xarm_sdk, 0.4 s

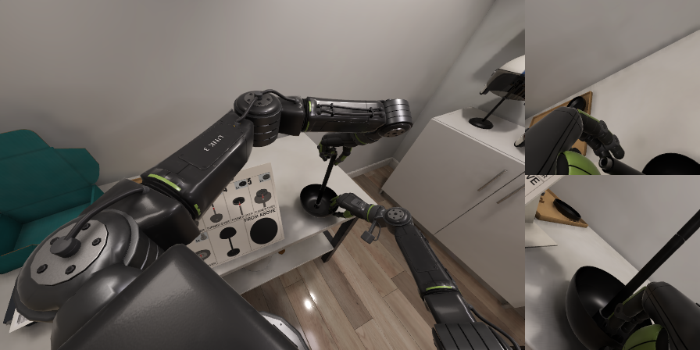R 572 68 50, 9 35 -93, 25 90 37, 0, tips 15 38 124, 24 50 124, 6 52 126, -10 43 56, -22 41 51. L 590 145 268, 0 0 -100, -19 -98 0, 19, tips 15 -30 124, 24 -63 125, 6 -64 125, -10 -41 61, -22 -40 56. Base. Head 37 46. Camera 89 48 677, 55 41 -73, 60 -80 0
right.set_servo_cartesian([571.7, 68.4, 50.3, 158.5, -0.3, 164.4])
right.set_gripper_position(0)
right.move_thumb(14.6, 37.8, 124.3)
right.move_index(23.7, 50.5, 124.4)
right.move_middle(6.5, 52.0, 125.6)
right.move_ring(-10.3, 42.8, 56.2)
right.move_little(-21.9, 41.4, 51.1)
left.set_servo_cartesian([590.3, 144.6, 268.1, 179.8, -0.2, -11.2])
left.set_gripper_position(165)
left.move_thumb(14.9, -29.7, 123.9)
left.move_index(23.5, -63.0, 124.8)
left.move_middle(5.9, -63.5, 125.0)
left.move_ring(-9.9, -41.4, 61.4)
left.move_little(-21.9, -40.4, 55.6)
base.move(0.0, 0.0, 0.0)
head.move(36.9, 46.4)

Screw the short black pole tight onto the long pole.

right.set_servo_cartesian([571.4, 67.6, 49.9, 158.5, -0.3, 164.4])
right.set_gripper_position(4)
right.move_thumb(15.6, 49.1, 120.0)
right.move_index(21.8, 43.6, 121.4)
right.move_middle(5.7, 47.0, 123.3)
right.move_ring(-10.6, 42.3, 55.7)
right.move_little(-21.5, 41.3, 51.0)
left.set_servo_cartesian([591.4, 144.7, 270.6, 179.9, -0.2, 17.4])
left.set_gripper_position(84)
left.move_thumb(15.3, -36.5, 122.7)
left.move_index(23.0, -59.0, 124.3)
left.move_middle(6.4, -58.9, 123.5)
left.move_ring(-9.9, -40.1, 65.2)
left.move_little(-21.2, -39.5, 59.3)
